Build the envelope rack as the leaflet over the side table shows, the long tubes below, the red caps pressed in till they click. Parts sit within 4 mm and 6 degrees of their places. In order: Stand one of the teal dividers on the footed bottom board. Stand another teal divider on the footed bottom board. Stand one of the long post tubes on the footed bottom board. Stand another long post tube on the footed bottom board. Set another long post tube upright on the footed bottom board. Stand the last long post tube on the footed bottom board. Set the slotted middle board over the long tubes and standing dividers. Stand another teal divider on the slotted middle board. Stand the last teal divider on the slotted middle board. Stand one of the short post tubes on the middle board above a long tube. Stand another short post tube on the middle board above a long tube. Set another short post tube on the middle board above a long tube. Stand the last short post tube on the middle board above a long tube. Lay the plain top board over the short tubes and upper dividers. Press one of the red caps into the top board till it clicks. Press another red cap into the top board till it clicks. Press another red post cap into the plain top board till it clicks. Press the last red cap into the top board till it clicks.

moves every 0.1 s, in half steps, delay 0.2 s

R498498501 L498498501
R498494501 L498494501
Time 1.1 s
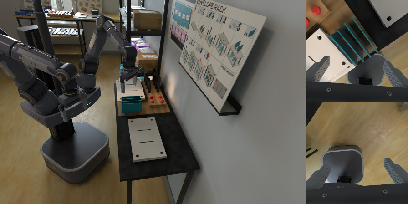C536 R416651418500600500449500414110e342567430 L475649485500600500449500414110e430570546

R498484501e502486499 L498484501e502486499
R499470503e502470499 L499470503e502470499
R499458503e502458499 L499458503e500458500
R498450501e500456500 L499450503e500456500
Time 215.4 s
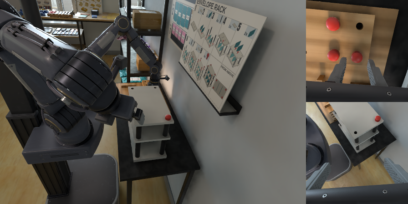C536 R485584346516581556596500472110e412532359 L515678502500600500520500402043e460564519

L497518499
hold
hold
L498498501500500500460
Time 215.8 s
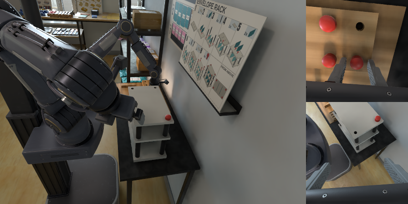C536 R485584346516581556596500472110e412532359 L515684502500600500520500402043e464568519

L498500501500500500460
L500500500500500500460
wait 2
L498498501502500499472
L498494501
L498478501
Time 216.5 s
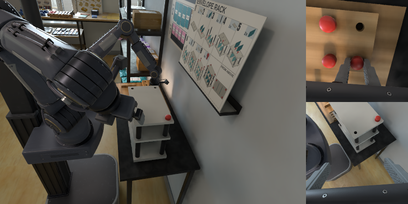C536 R485584346516581556596500472110e412532359 L515684502500600500520500402026e464568519

L497456499e479482507
L498426494e465466503
L496406487
L494396468
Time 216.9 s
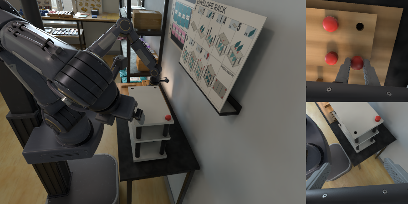C536 R485584346516581556596500472110e412532359 L515677502500600501520501402026e460563519

L492396454
L489402447
L490402442
L490404442
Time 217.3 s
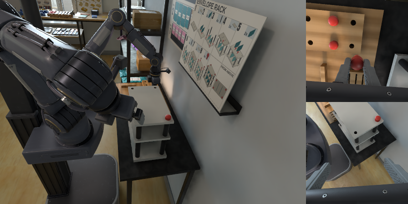C536 R485584346516581556596500472110e412532359 L514656495500600501520500402026e451552514

L490404442
L490404442
L488406443
L489412445
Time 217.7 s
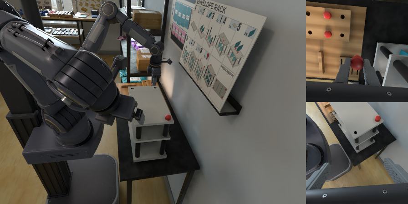C536 R485584346516581556596500472110e412532359 L512635482500600501520501402026e444545508

L489420447e491488486
L489436440
L488456430
L484472411
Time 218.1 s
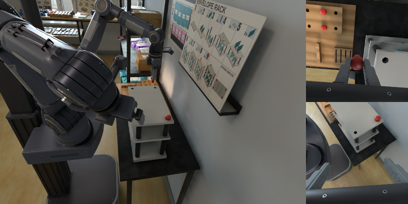C536 R485584346516581556596500472110e412532359 L510617470500600501520500402026e442541504

L482480399
L480484391
L480486391
L480488391
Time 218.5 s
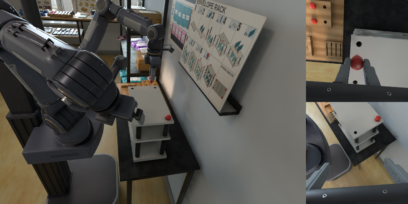C536 R485584346516581556596500472110e412532359 L507611453500600501520501402026e445541498

L480488391
L479488389498500501500
L480488391
L480488391e530518429
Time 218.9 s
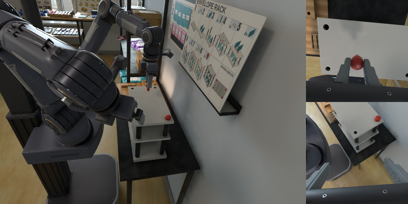C536 R485584346516581556596500472110e412532359 L503608427500600501520501402026e452542483

L480488391e526520424
L480490393e522520419
L483496402e515522422
L486516423
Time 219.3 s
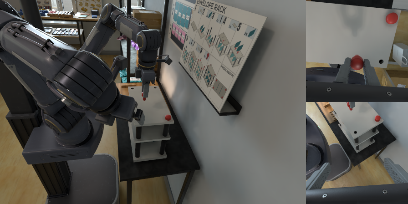C536 R485584346516581556596500472110e412532359 L499606406499600500521501402026e457545471

L489534447
L494540475
L496536493
L496520501
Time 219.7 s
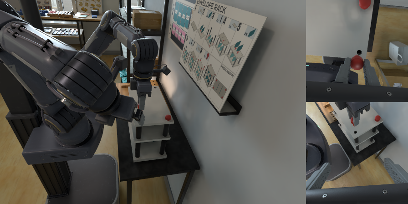C536 R485584346516581556596500472110e412532359 L497609388500600501521501402026e459549457

hold
hold
hold
hold
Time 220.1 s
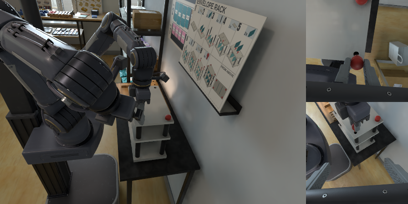C536 R485584346516581556596500472110e412532359 L496615387500600500521500402026e460550456

hold
L497498503
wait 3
L499512503
L499526504
L497528503
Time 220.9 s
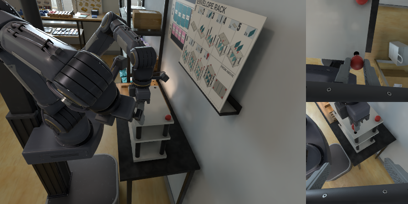C536 R485584346516581556596500472110e412532359 L496615387500600500520500402026e460550457

L496520501
L498510501
hold
hold
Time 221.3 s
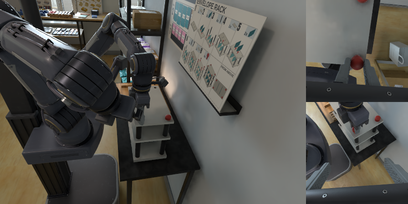C536 R485584346516581556596500472110e412532359 L496620387500600500520500402026e461551457

hold
L497506503
L497514503
L498518501
L498520501
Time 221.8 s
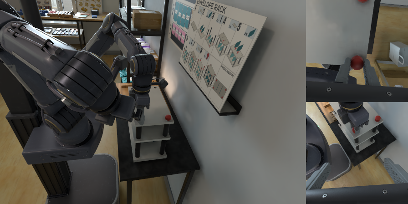C536 R485584346516581556596500472110e412532359 L496622388500600500520500402026e461551457

L499520503
L499518503
L499520503
L499526503
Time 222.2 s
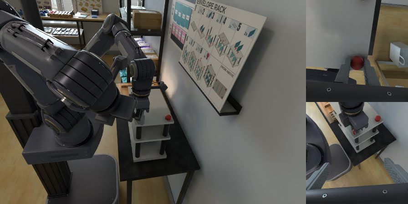C536 R485584346516581556596500472110e412532359 L496625387500600500520500402026e462552457

L499528503
L499530503
hold
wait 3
L499520503
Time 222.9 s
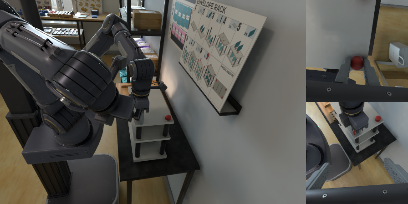C536 R484584346516581556596500472110e412532359 L496625387500600500521499402026e462552456

L499512503
L499502503
L497494503
L497492503
R497498503
hold
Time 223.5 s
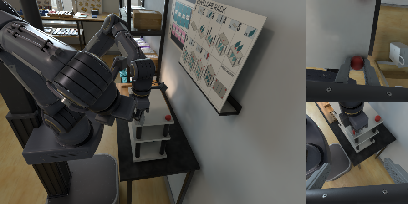C536 R485584346516581556596500472110e412532359 L496625387500600500521500402026e462552457

hold
L498500501502500499517
L498502501
hold
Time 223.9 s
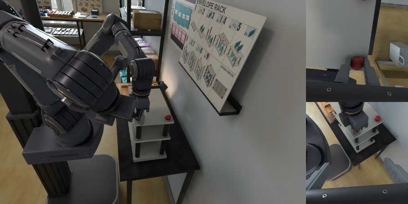C536 R485584346516581556596500472110e412532359 L496625388499600500521500402026e462552457

L497500503
L497500503500500500500
hold
hold
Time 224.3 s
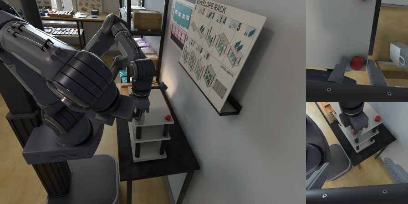C536 R485584346516581556596500472110e412532359 L496625388500600500521500402043e462552456

L499496503
L499478503e501500504
L497460505e496494508
L502452518e492488515
L506458532
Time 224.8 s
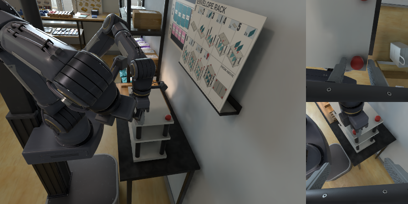C536 R485584346516581556596500472110e412532359 L496623388500600500521500402043e462552457

L512476557
L515494579
L521502598
L524504606
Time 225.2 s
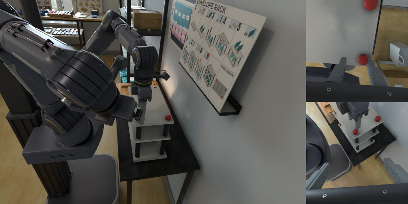C536 R485584346516581556596500472110e412532359 L499615397500600500521500402043e460547466

L525504612
L525504612e484492574
L522504608e484496568
L523504610
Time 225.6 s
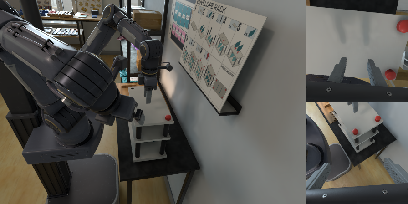C536 R485584346516581556596500472110e412532359 L504616419500600500521500402043e456545482

L524504608
L524504608
L525504610
L525504612
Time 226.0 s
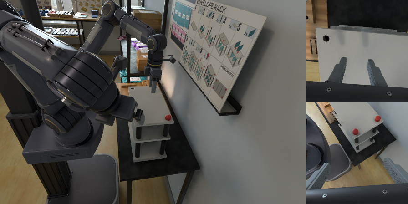C536 R485584346516581556596500472110e412532359 L510618442500600500520500402043e452544495

L524504608
L524504606
L521506596
L516512581
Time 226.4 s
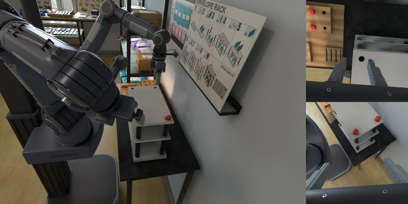C536 R485584346516581556596500472110e412532359 L516619466500600500521500402043e448545503

L513528565
L512548557e510520526
L512566557
L514580563
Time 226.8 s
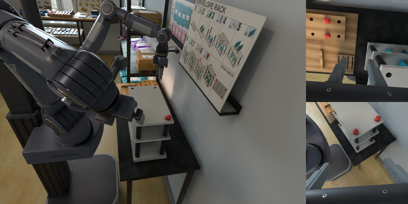C536 R485584346516581556596500472110e412532359 L520624482500600500521500402043e449547509

L516586568
L516584568
L514584569
L514586571
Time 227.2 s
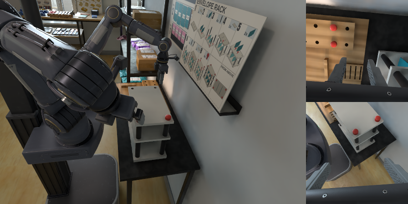C536 R485584346516581556596500472110e412532359 L523641496499600500521500402043e454554514

L514584571
L514582569
L512578557e524554530
L510572545
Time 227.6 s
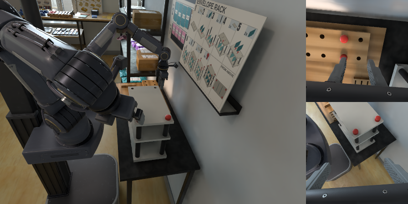C536 R485584346516581556596500472110e412532359 L527657509499600500521500402043e458562519

L507554527
L502538512
L499518503
hold
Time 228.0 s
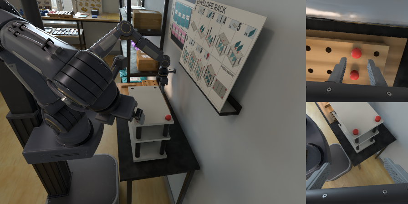C536 R485584346516581556596500472110e412532359 L529673519499600500520500402043e463572524

L498498501
hold
hold
hold
hold
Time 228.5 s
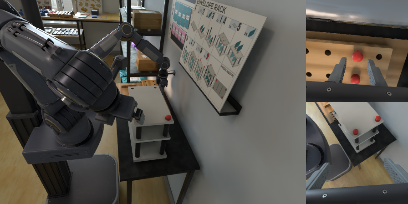C536 R485584346516581556596500472110e412532359 L529675520500600500521500402043e464573524

L499498498
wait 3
L497518499
L497536499
L497542499
